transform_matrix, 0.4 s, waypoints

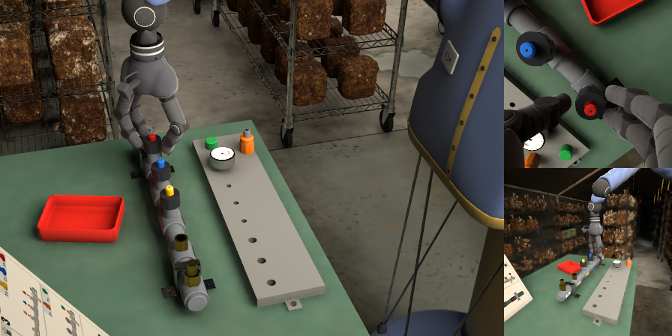R 711 -120 86, 1 0 -100, 70 -71 1, 38, tips 0 -31 177, 15 29 178, -15 30 178. Camera 832 1075 862, -21 -79 -58, -97 25 1
matrix: 0.709 0.705 0.007 0.711 0.705 -0.709 0.000 -0.120 0.005 0.006 -1.000 0.086; gripper: 0.038; thumb: 0.000 -0.031 0.177; index: 0.015 0.029 0.178; middle: -0.015 0.030 0.178

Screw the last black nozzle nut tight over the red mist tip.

matrix: 0.417 0.909 0.006 0.710 0.909 -0.417 0.000 -0.121 0.003 0.005 -1.000 0.086; thumb: 0.000 -0.032 0.177
